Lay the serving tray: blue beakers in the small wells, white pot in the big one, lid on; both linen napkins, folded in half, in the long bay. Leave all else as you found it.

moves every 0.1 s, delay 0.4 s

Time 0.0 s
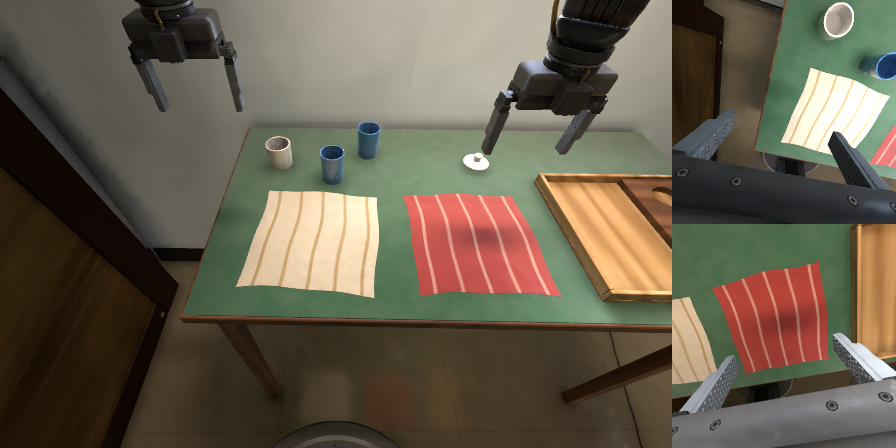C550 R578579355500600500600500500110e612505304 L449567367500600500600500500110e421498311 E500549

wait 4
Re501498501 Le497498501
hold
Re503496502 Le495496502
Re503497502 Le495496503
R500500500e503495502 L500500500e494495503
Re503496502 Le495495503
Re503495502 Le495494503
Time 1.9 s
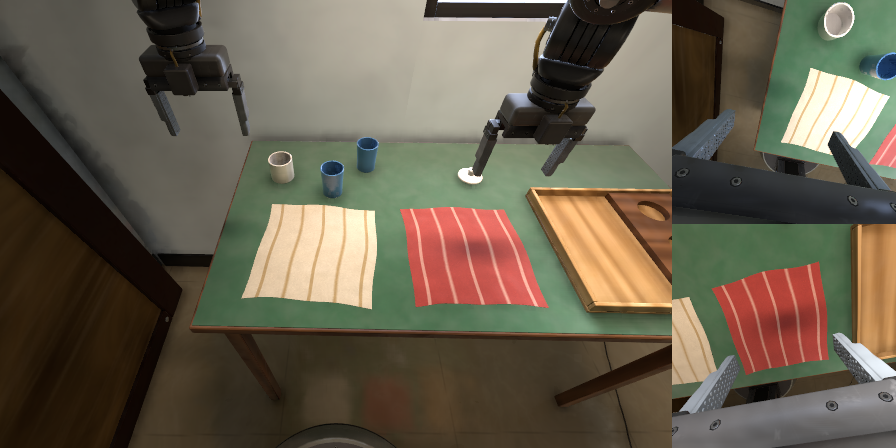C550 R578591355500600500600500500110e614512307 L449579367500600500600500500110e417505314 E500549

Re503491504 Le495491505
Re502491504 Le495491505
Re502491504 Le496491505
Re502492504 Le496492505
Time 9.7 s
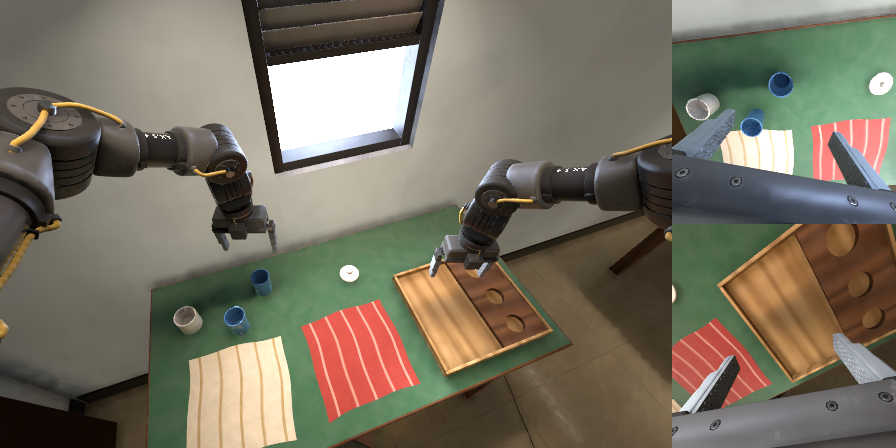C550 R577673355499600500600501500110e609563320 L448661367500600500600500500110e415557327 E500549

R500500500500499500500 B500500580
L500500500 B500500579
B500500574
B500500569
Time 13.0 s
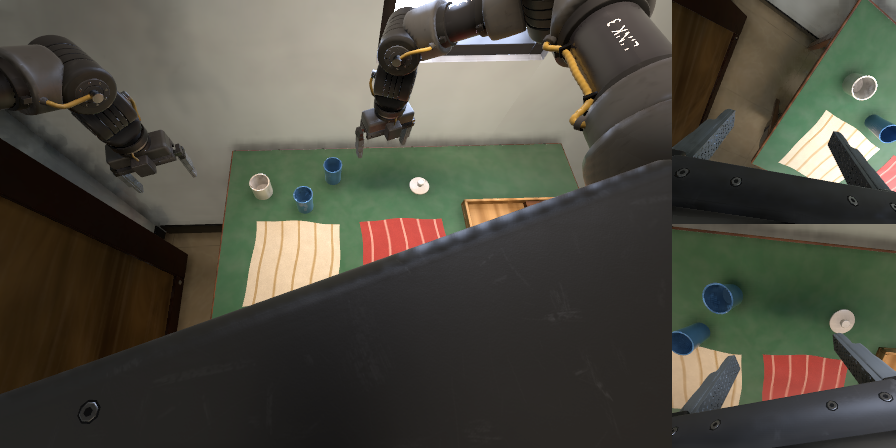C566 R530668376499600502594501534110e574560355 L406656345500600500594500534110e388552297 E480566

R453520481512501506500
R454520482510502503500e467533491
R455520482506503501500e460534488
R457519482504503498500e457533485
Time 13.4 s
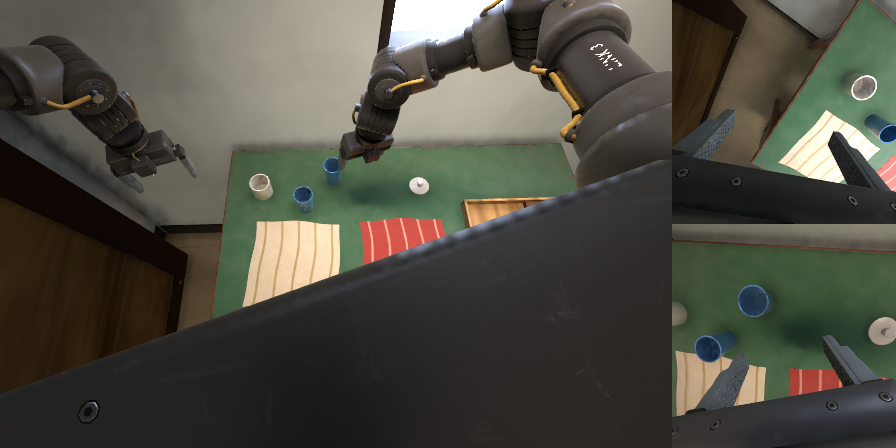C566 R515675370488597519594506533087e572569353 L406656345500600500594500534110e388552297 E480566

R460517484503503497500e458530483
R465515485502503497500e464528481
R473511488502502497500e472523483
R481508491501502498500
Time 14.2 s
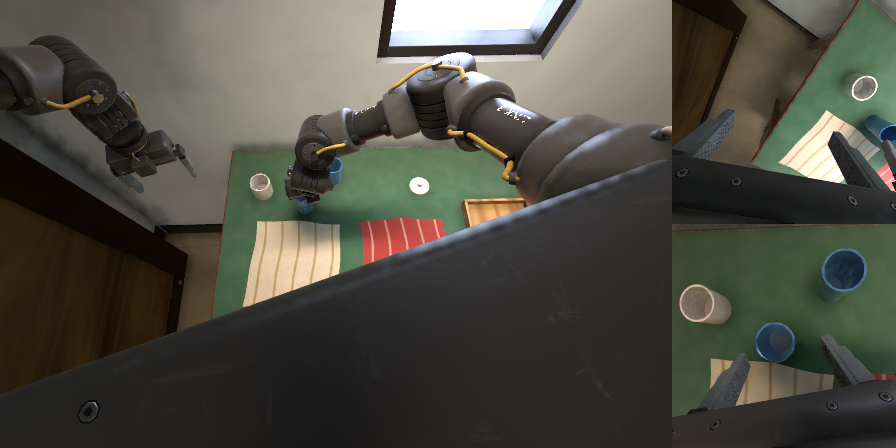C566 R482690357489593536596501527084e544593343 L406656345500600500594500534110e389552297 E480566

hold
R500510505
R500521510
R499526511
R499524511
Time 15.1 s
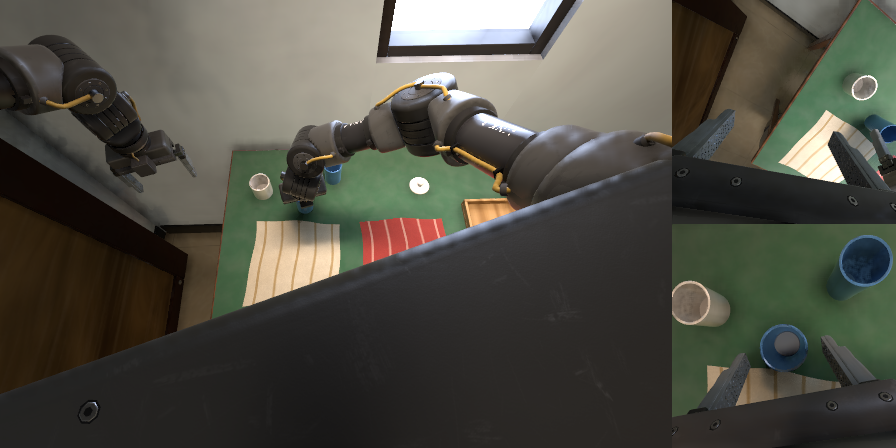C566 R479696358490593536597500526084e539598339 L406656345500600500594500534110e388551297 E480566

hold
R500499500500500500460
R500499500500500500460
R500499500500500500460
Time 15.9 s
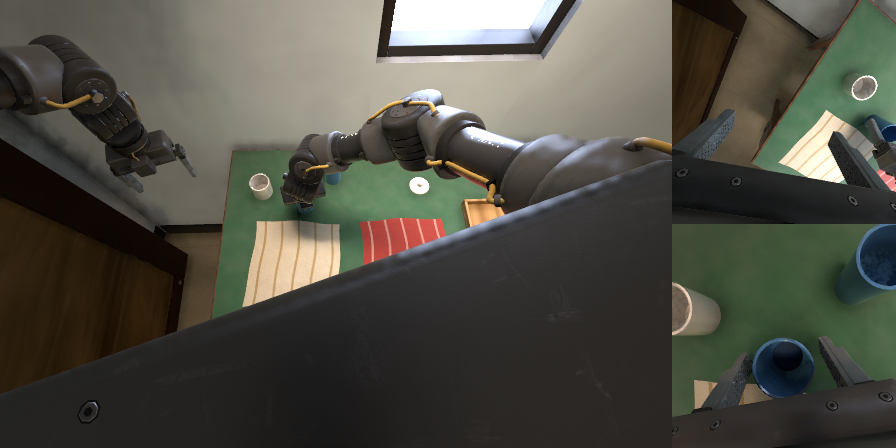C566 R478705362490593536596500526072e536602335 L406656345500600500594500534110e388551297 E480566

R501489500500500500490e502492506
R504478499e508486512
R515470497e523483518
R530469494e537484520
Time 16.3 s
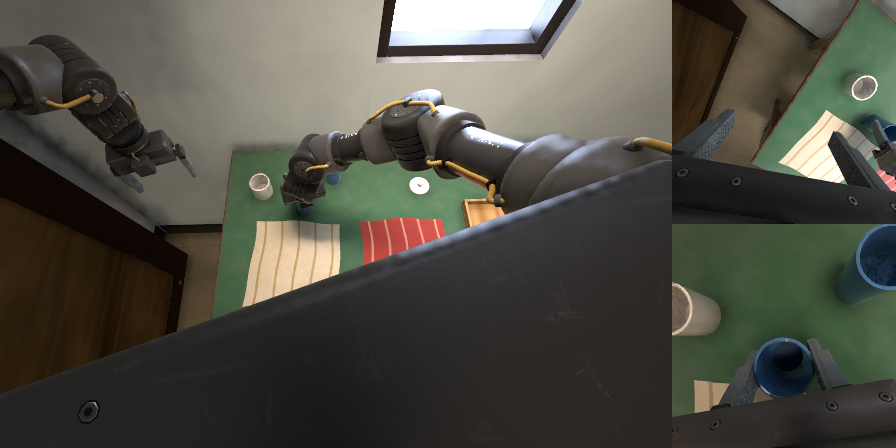C566 R478705362490593536596500526054e536602335 L406656345500600500594500534110e388552297 E480566

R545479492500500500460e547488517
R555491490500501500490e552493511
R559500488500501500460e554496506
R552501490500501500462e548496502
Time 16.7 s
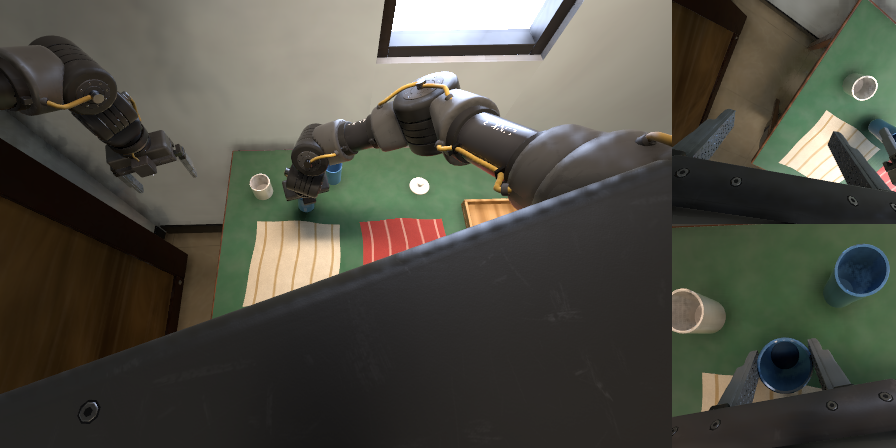C566 R482696361490593536596500526056e541597339 L406656345500600500594500534110e389552297 E480566

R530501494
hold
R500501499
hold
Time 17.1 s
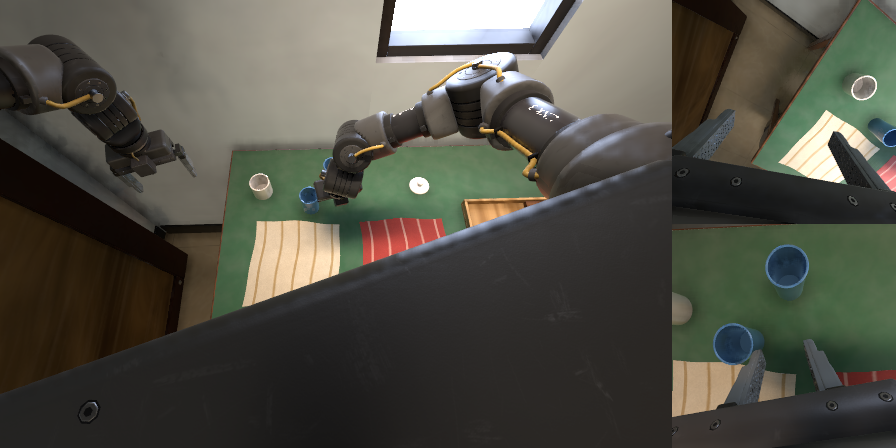C566 R503692357490592537597500525039e561593345 L406656345500600500594500534110e388551297 E480566

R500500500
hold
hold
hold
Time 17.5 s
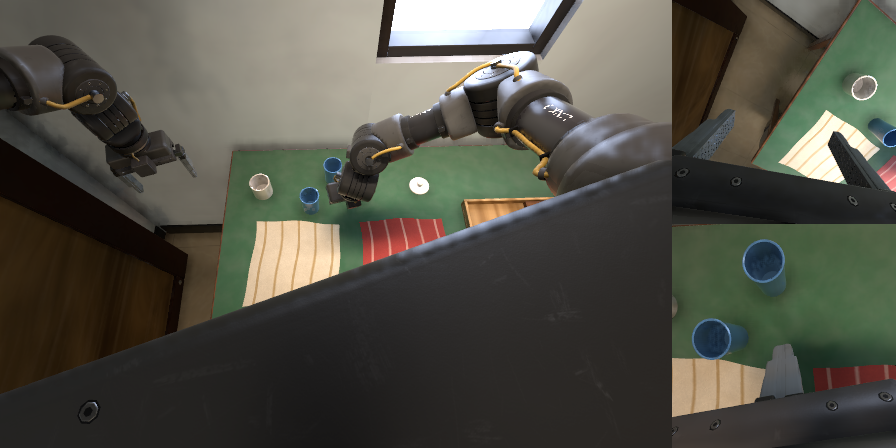C566 R508692356490593537597500525000e568593345 L406656345500600500594500534110e388552297 E480566

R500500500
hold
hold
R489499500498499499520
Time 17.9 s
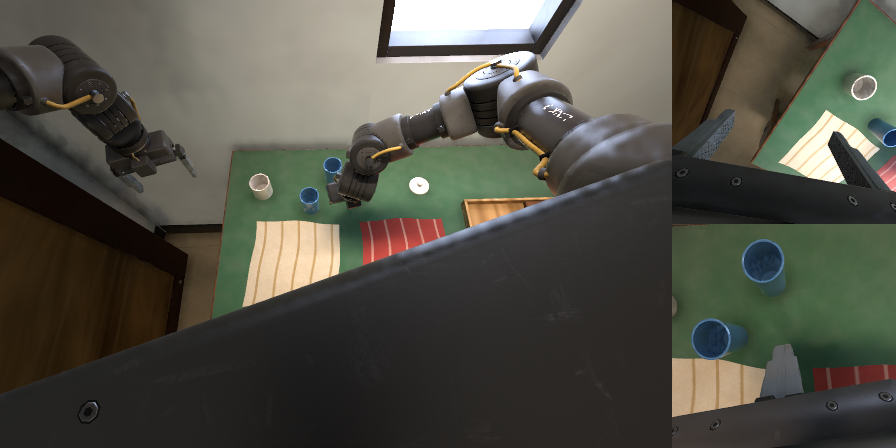C566 R508692356490593537597500525000e568593345 L406656345500600500594500534110e388552297 E480566

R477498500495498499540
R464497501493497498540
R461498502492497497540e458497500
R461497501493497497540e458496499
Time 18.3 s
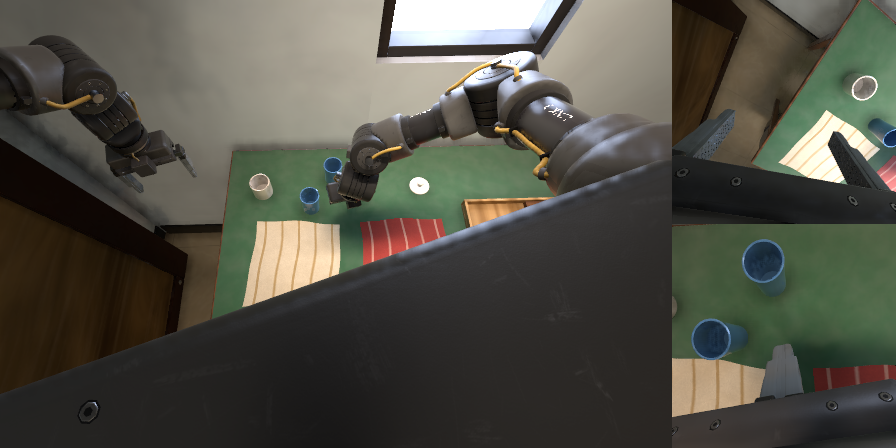C566 R508693356490593536597500525000e568593345 L406656345500600500594500534110e388552297 E480566

R467497501494497498540e463496497
R474498500495498498538
R481498501496498499500
R489499500
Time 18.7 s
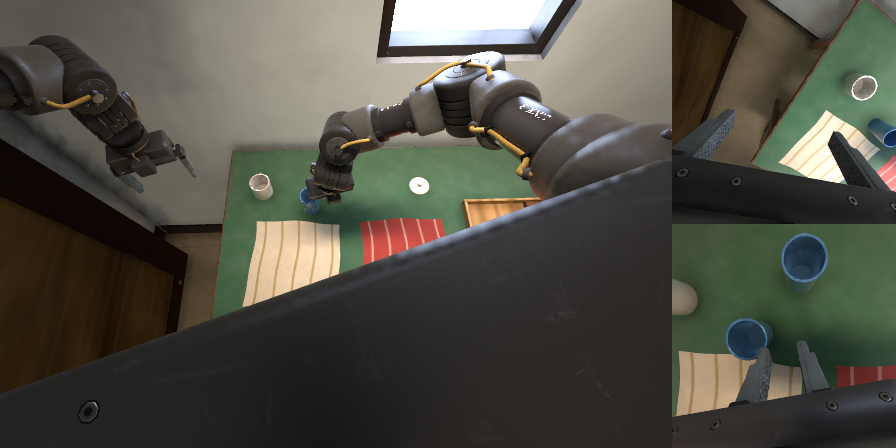C566 R494692357492596527596500529038e556593345 L406656345500600500594500534110e388552297 E480566

hold
hold
hold
R501511502
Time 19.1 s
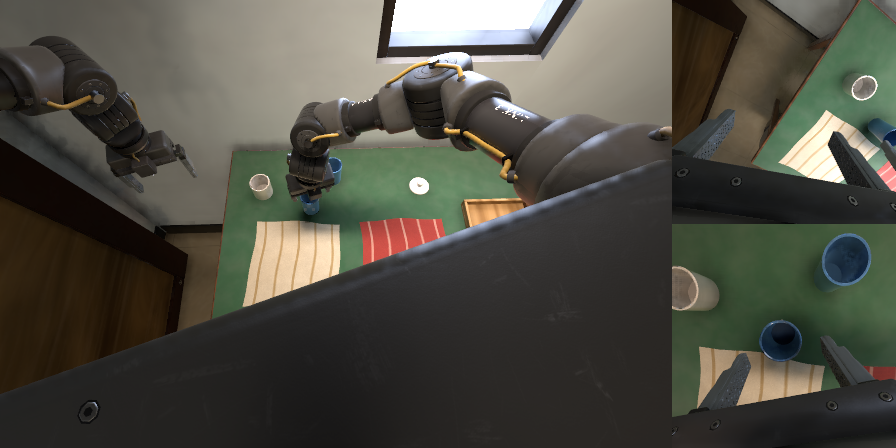C566 R484691357493598520595500532083e543592343 L406656345500600500594500534110e388552297 E480566

R500522504
R499528505
R498525506500500500500
R498522504
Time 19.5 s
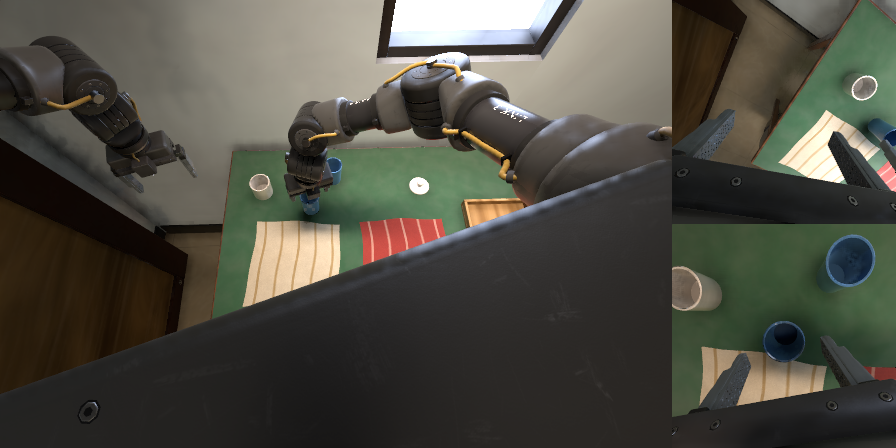C566 R484691357493598520595500532083e542592343 L406656345500600500594500534110e388552297 E480566

R499518504
R499511501
hold
hold
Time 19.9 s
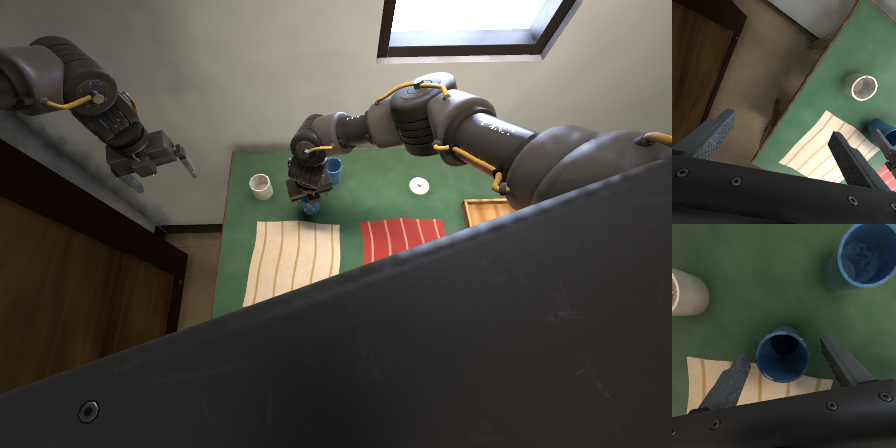C566 R483702359493598520595500532083e539597339 L406656345500600500594500534110e388552297 E480566

R500500500500500500460
R500500500500500500460
R500500500500500500460
R500499499500500500460
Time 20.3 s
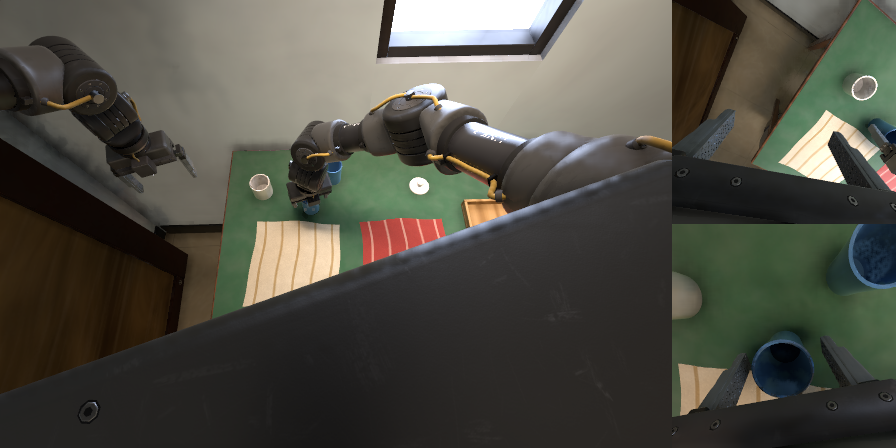C566 R483706360493598520595500532083e536600336 L406656345500600500594500534110e388552297 E480566

R501500500500500500490
R500500500500500500490
R500498500500500500490
R500488500e503491508
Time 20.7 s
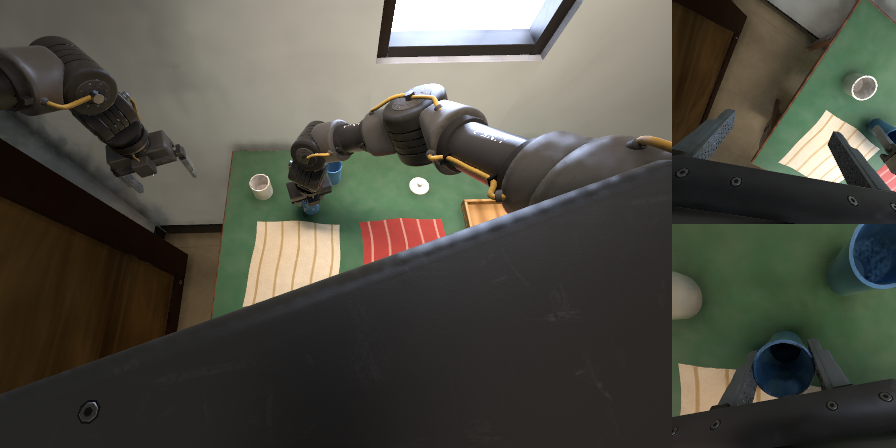C566 R483706360493598520595500532055e536600336 L406656345500600500594500534110e388552297 E480566

R503476500e510484514
R516468501e525480520
R531467501500501500500e539479521
R547478502
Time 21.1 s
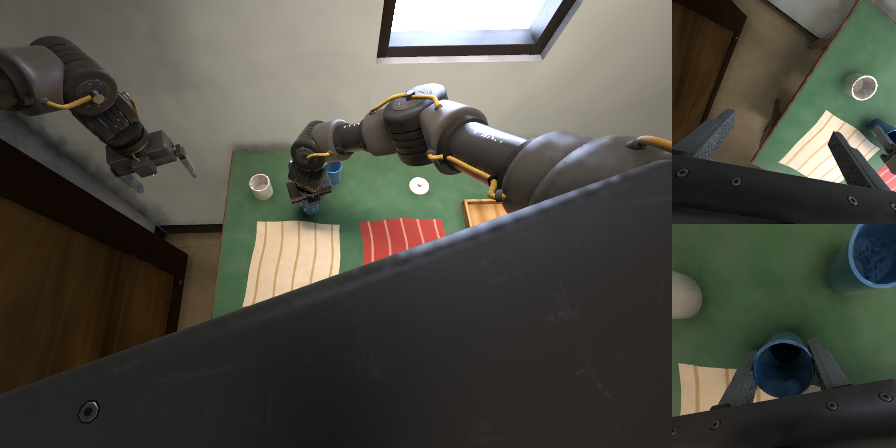C566 R483705360493598520595500532054e536600336 L406656345500600500594500534110e388552297 E480566

R556491502499502500500
R561499503
R560500505500501500500e555492503
R560500507500501500500e553490500
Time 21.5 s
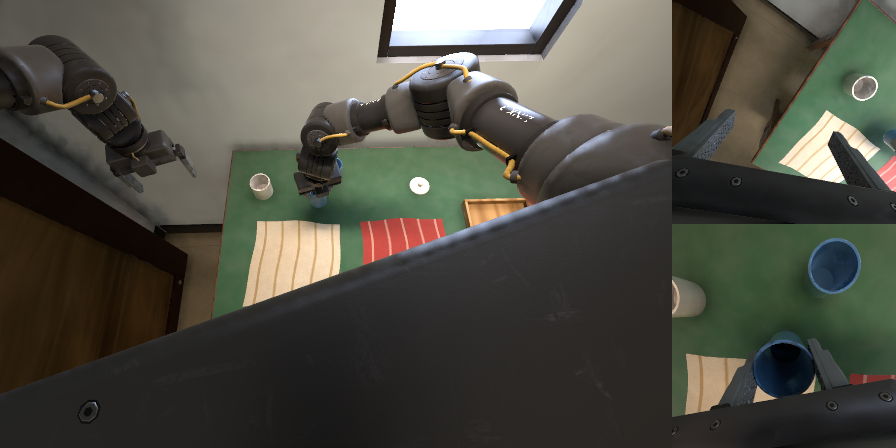C566 R491693360493598520595500532054e546592344 L406656345500600500594500534110e389552297 E480566

R559500509500501500500e551489497
R559500513500502500500e549489494
R559500514e546489492
R559500513500501500500e545489490
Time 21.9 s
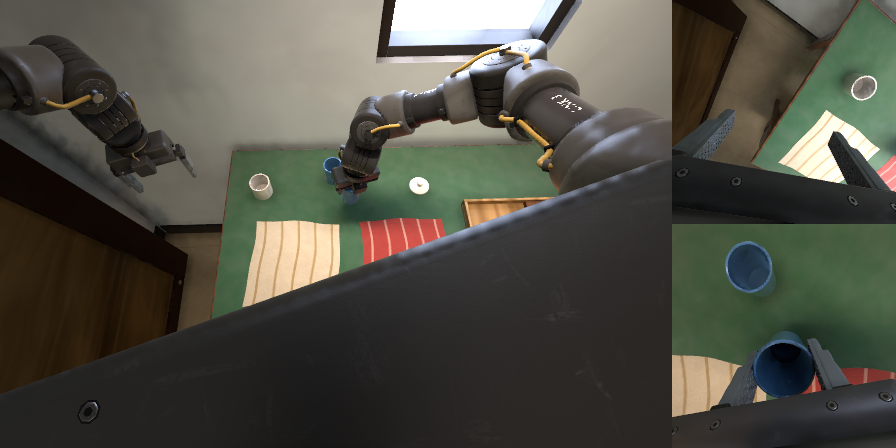C566 R515692362494598520595500530054e568589346 L406656345500600500594500534110e388551297 E480566

R559499510500501500500e543489488
R559499506e542489486
R560499501500501500500e542488483
R559500496e540489481
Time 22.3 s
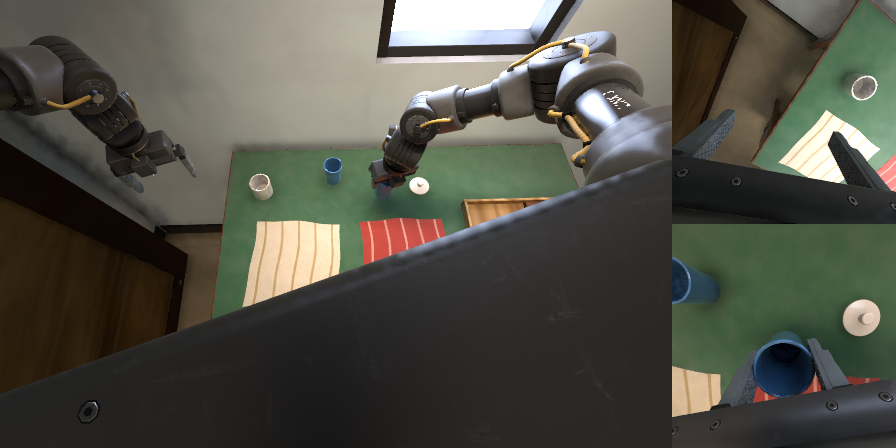C566 R539692367494598520596500528054e589585344 L406656345500600500594500534110e388552297 E480566

R559500493500501500500e538489479
R560500491500501500500e537490477
R559499491500502500500e534489477
R558499489e531488477
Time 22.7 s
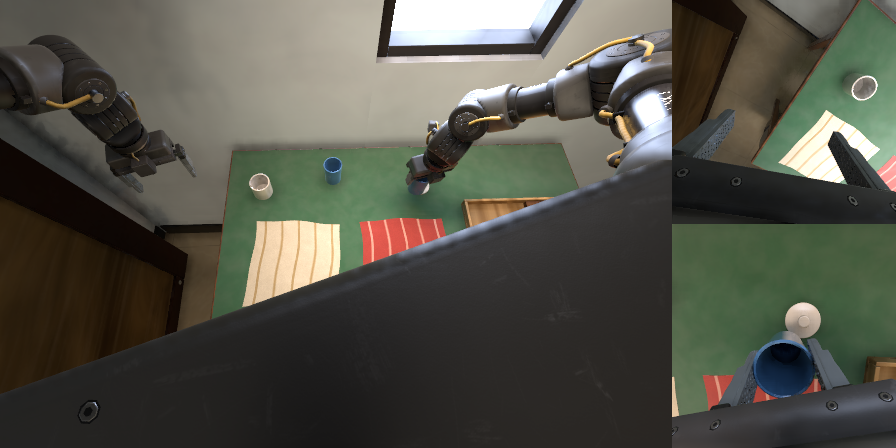C566 R564692369494598520596500527054e606580338 L406656345500600500594500534110e388552297 E480566

R558499486
R557500481500501500500
R555500477
R554499472
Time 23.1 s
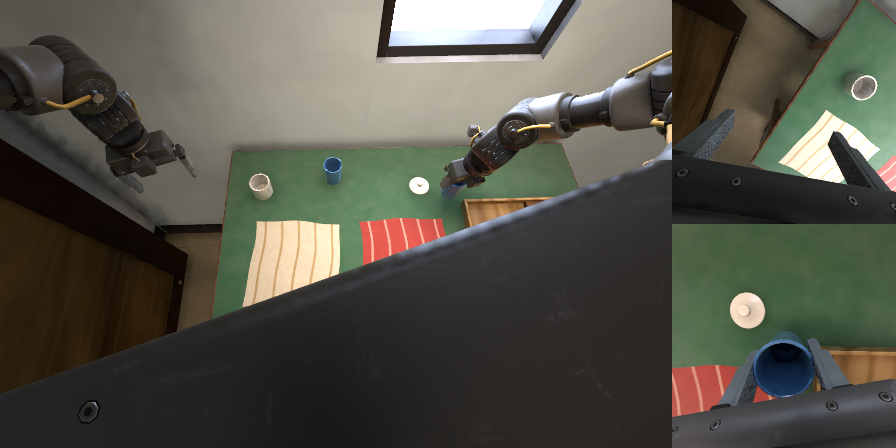C566 R588692365495598520597500525054e621575329 L406656345500600500594500534110e388552297 E480566

R551499470500501500500
R551499468500502500500
R551500468
R551500468
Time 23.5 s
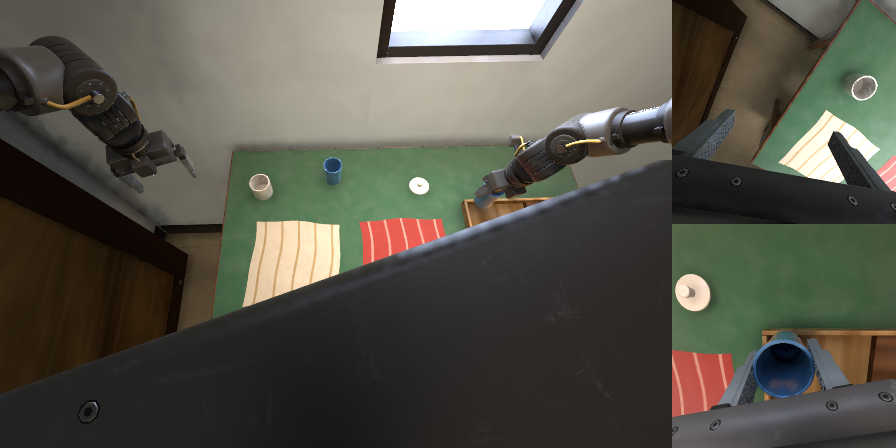C566 R611693357495598520597500524054e633571319 L406656345500600500594500534110e388552297 E480566

R551499468500501500500
R551499468500502500500
R549499468
R545500471500501499500
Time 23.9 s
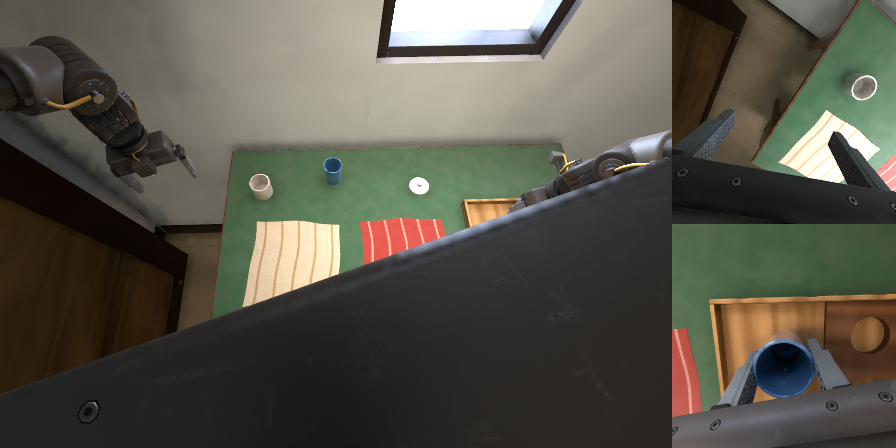C566 R632693344495598520597500522054e642567308 L406656345500600500594500534110e388552297 E480566

R539500476501501499500
R530502481
R521503486500501500500
R510503493
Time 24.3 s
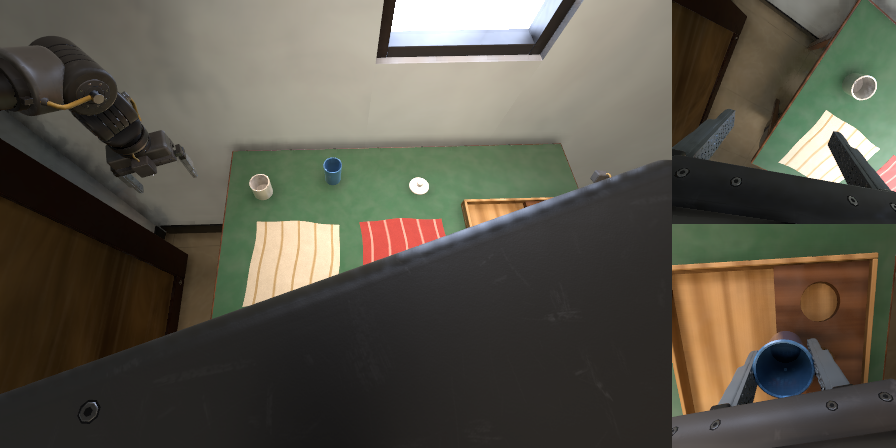C566 R652692331495598520598500521054e646564301 L406656345500600500594500534110e388552297 E480566

hold
R500500500
hold
hold
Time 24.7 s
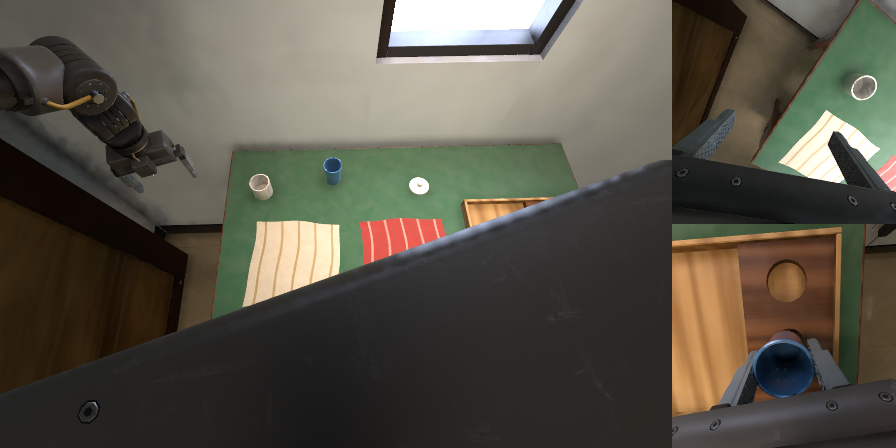C566 R664693324496598521598500520054e647566299 L406656345500600500594500534110e388552297 E480566

R500506500
R500513500
R500515499
R500513499
R500511500
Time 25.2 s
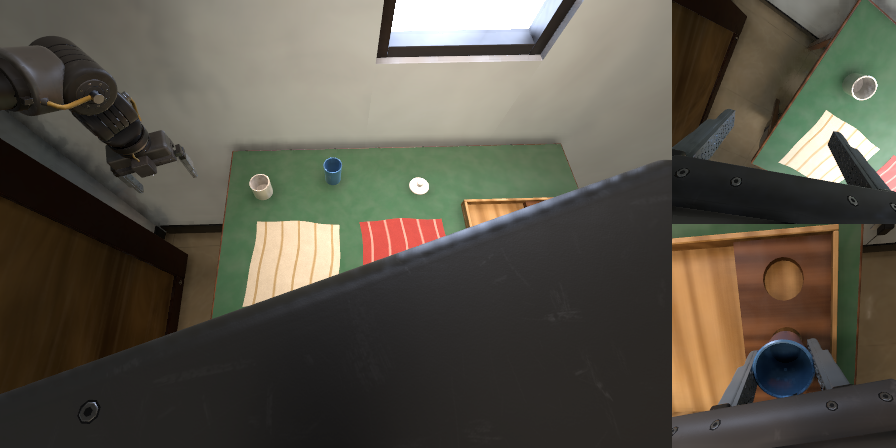C566 R664694324496598520598500519054e647566299 L406656345500600500594500534110e388552297 E480566

R500510500
R501509500
R500509499
R499506500
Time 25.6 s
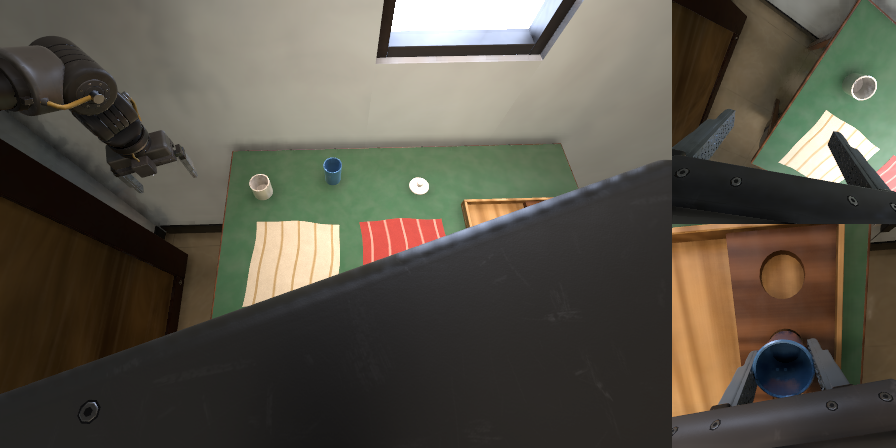C566 R664700324496598520598500520054e645572300 L406656345500600500594500534110e388552297 E480566

hold
hold
R500500500
hold
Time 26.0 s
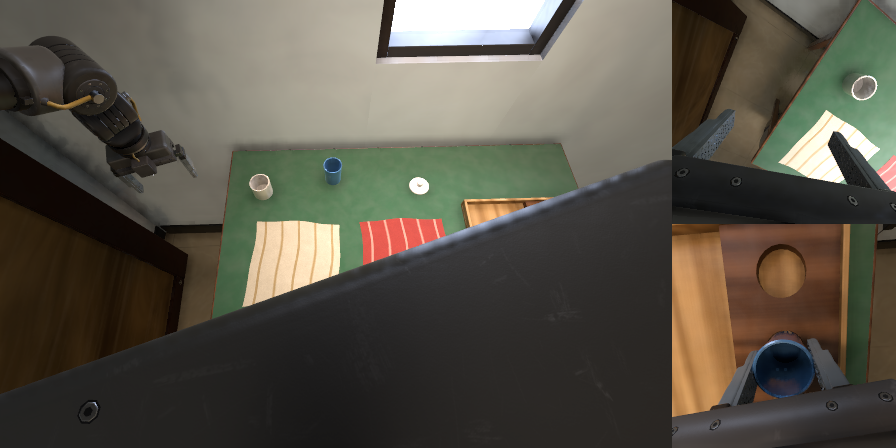C566 R664704324496598520598500519054e643577301 L406656345500600500594500534110e388552297 E480566

R500500500500500500517
hold
hold
hold
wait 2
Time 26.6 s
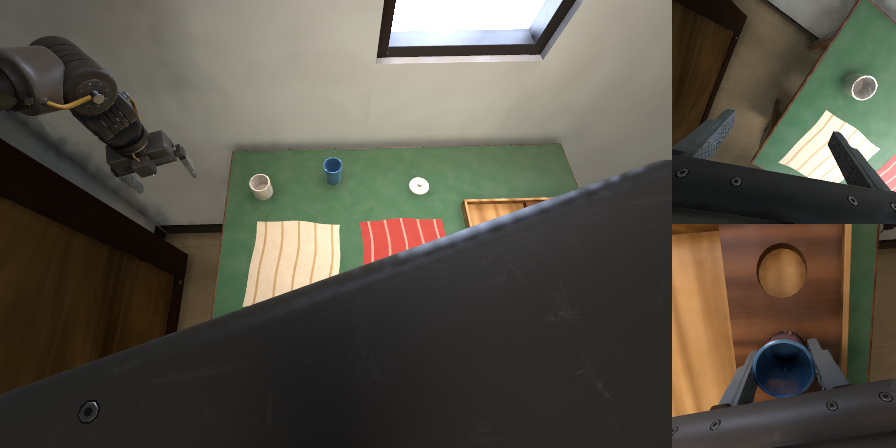C566 R664704324496598521598500519054e643578301 L406656345500600500594500534110e388552297 E480566

R500492498
R501477495
R497467495500500500503
R485466499
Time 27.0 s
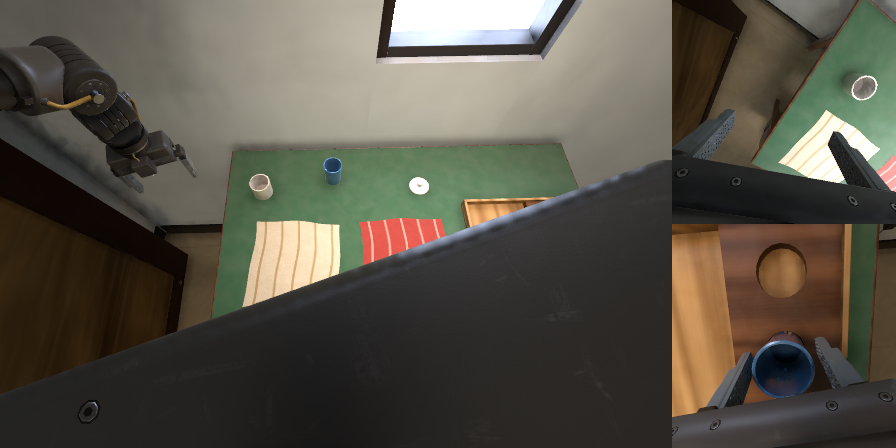C566 R664704324496598520598500519071e643578301 L406656345500600500594500534110e388552297 E480566

R469474506500500500506
R456487514500499500500
R447497519500499501504
R445501521499499501500
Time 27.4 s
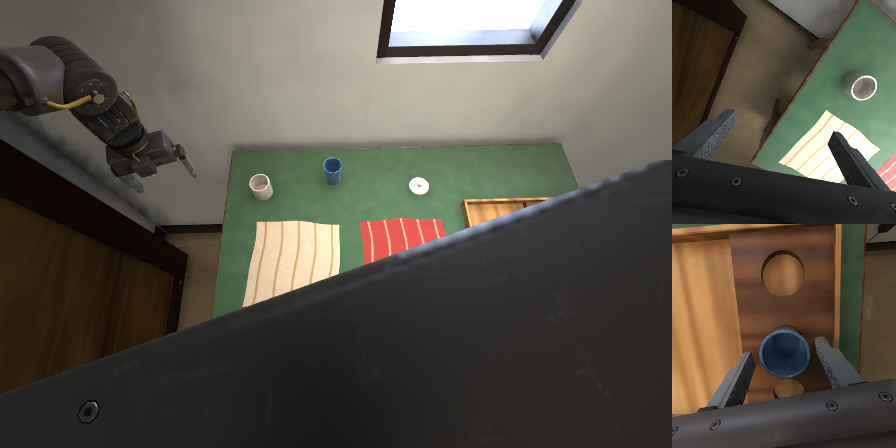C566 R663695323496598521598500519071e646569299 L406656345500600500594500534110e388552297 E480566

R445501521499499500500
R445500520500499500500
R445500519500499500500e490511517
R444500520500499500500e487512521
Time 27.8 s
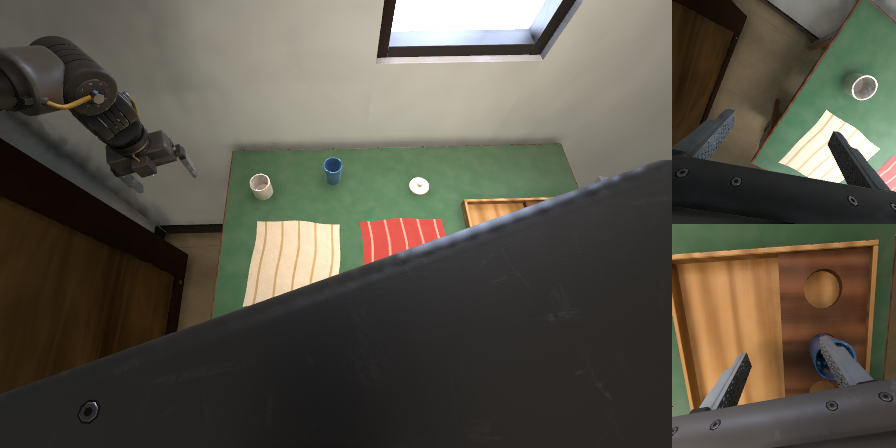C566 R645690328496598521598500520081e648560298 L406656345500600500594500534110e388552297 E480566

R445500521500499500500e485512523
R446500520500499500500
R445500521
R445500521500499500500
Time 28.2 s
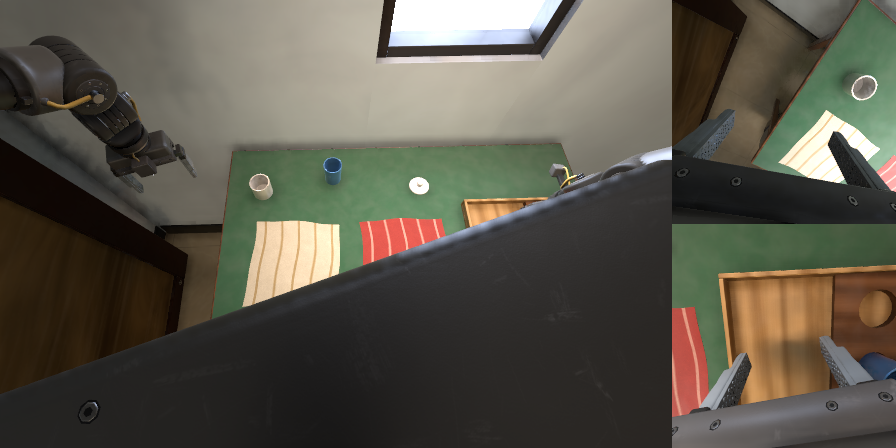C566 R623690337496598520598500521081e645564303 L406656345500600500594500534110e388552297 E480566

R445500521
R445500520500499500500
R445500520500499500500e466516530
R445500520e463514531
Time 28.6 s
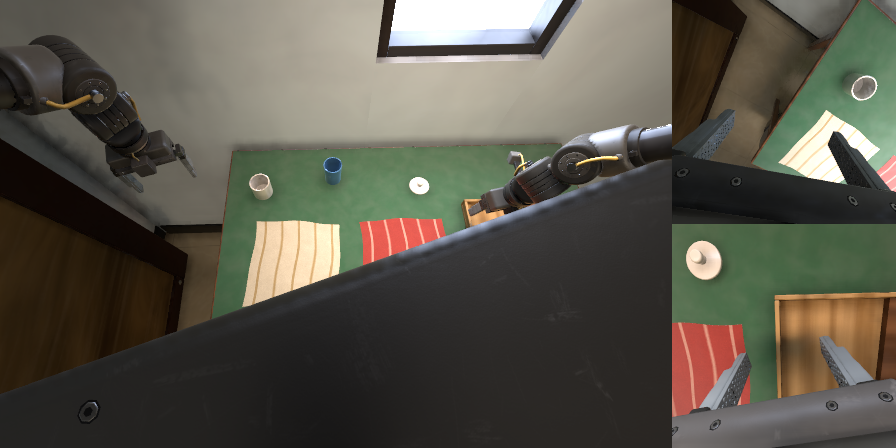C566 R600690345496598521597500523081e638569313 L406656345500600500594500534110e388552297 E480566

R445500520500499500500e460513530
R445500521500499500500
R445500521500499500500
R446500520500499500500
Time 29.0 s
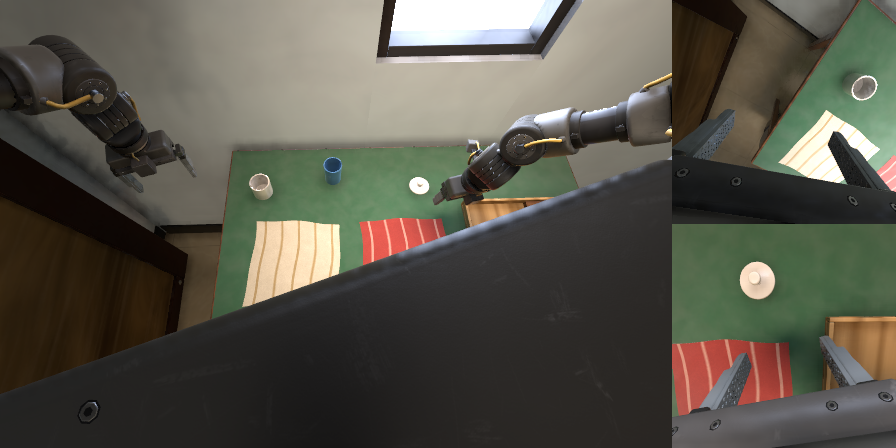C566 R578690354495598520597500524081e626576324 L406656345500600500594500534110e388552297 E480566

R445500520
R445500520500499500500e449507520
R444499520
R445499520500499500500
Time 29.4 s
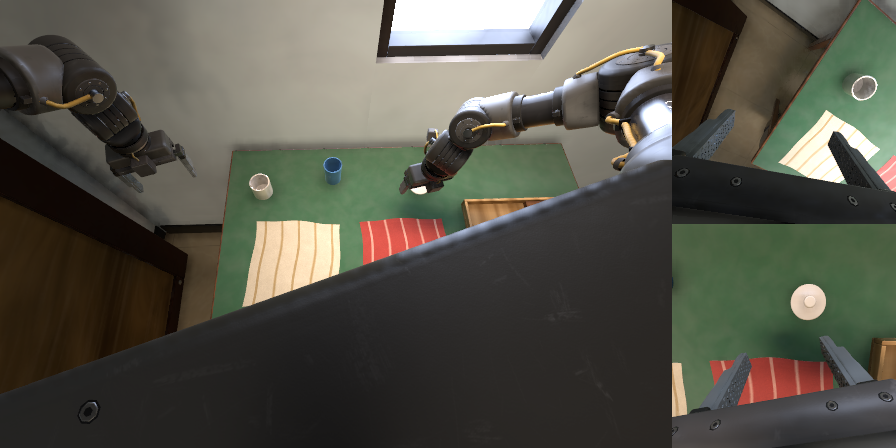C566 R556690362495598520597500525081e610582336 L406656345500600500594500534110e388552297 E480566

R445499520500499500500
R445499520
R448500519500499500500
R452500517e446502502
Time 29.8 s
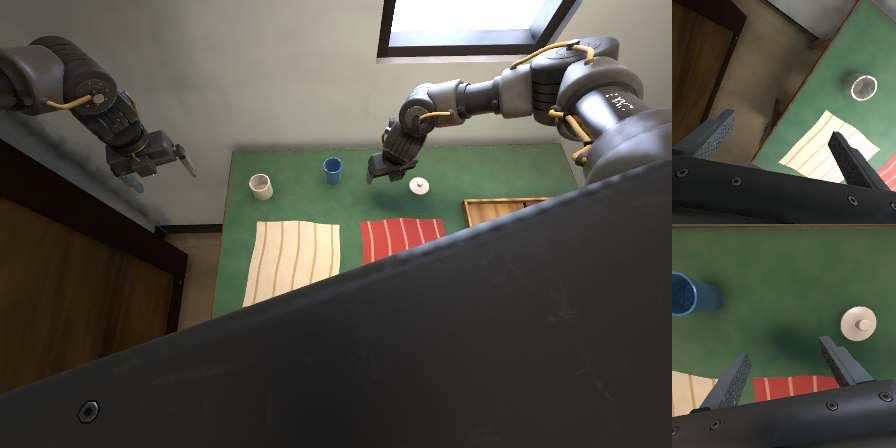C566 R536690369494598520596500527081e589586344 L406656345500600500594500534110e388552297 E480566

R461501514e454500500
R470502511501499500500
R482503507
R492501504
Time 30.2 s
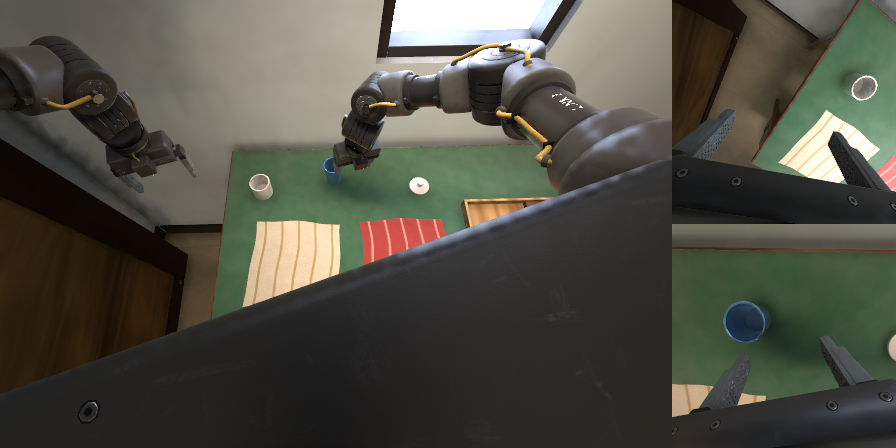C566 R511690379494598519596500528081e567589347 L406656345500600500594500534110e388552297 E480566

hold
hold
hold
R500511502
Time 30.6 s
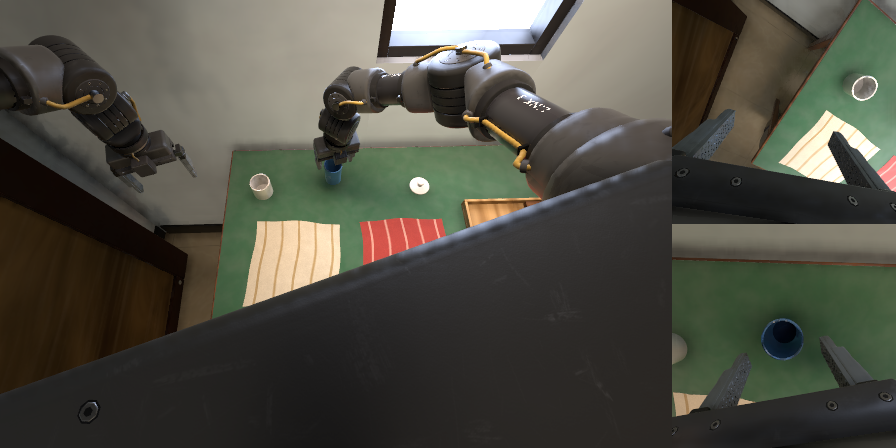C566 R501691383494598520596500529081e552589346 L406656345500600500594500534110e389552297 E480566

R499522505
R499527505
R498526505
R499523504
